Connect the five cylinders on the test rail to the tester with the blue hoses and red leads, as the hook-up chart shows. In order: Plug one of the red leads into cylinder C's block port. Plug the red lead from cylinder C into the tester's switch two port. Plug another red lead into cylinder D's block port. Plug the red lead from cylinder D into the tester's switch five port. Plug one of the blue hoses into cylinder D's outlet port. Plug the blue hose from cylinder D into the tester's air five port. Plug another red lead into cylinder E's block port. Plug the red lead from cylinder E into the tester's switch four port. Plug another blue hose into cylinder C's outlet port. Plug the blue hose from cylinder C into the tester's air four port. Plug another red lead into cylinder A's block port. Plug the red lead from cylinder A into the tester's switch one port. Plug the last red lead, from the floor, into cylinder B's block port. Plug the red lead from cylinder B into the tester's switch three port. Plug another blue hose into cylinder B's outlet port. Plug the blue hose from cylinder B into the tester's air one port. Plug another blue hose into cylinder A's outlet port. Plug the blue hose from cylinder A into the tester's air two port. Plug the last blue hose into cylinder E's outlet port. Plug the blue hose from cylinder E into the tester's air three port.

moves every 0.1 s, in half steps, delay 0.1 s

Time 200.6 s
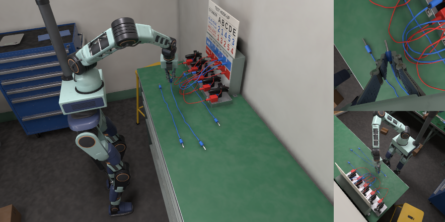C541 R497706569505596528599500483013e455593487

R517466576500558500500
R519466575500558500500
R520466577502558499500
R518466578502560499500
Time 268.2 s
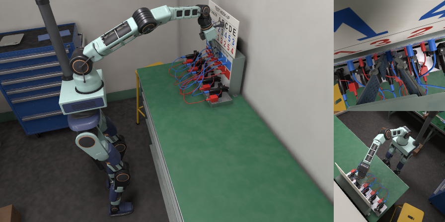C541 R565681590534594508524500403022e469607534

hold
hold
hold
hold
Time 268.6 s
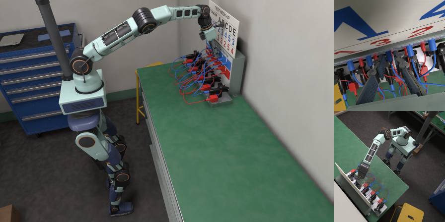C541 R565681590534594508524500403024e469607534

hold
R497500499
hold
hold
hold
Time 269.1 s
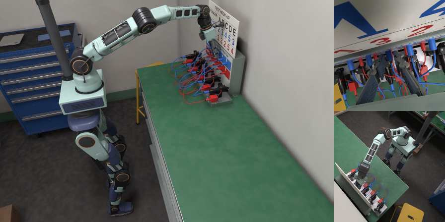C541 R564681590534594508524500403024e469607534

R489482497
R473462493
R444448484500502500500
R418452479500502500506
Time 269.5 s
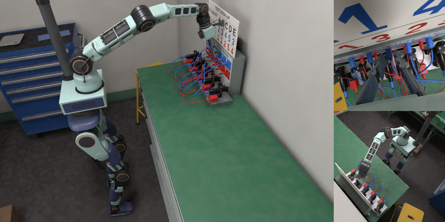C541 R562677589535593508523500403024e467602532

R400460473
R389470470499500503511e429414451
R388478471e426426458
R385484471499498503507
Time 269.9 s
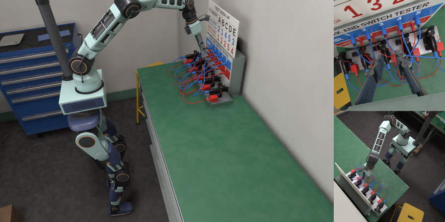C541 R541669584536593508522500403035e453582522

R383484472
R386484472499500505506
R394484475
R405486477
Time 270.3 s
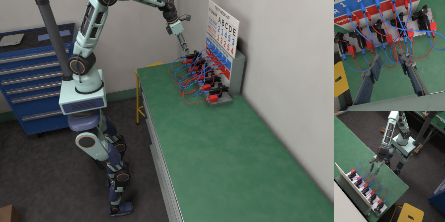C541 R513665577535593508523500403048e427564516

R427490483
R454494490
R479498496
R493498500499500503503
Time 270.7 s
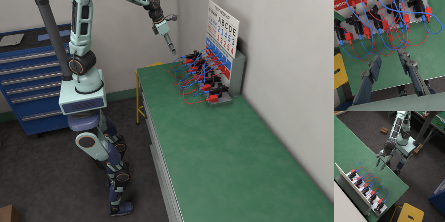C541 R499663574534594508523500403048e414560517

R500500500
hold
hold
hold
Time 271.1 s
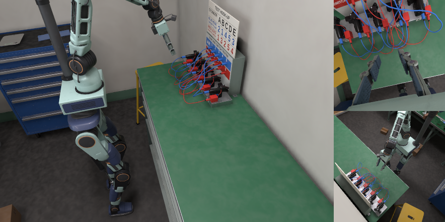C541 R499663574533594508523500403051e415560517

hold
hold
hold
hold
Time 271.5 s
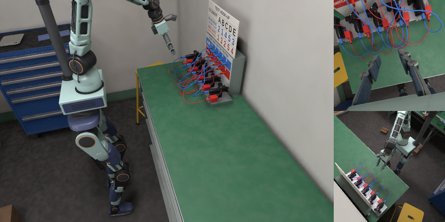C541 R499663574533594508523500403050e415560517

hold
hold
hold
hold
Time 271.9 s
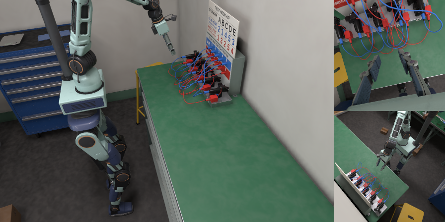C541 R499663574533594508523500403050e415560517

done
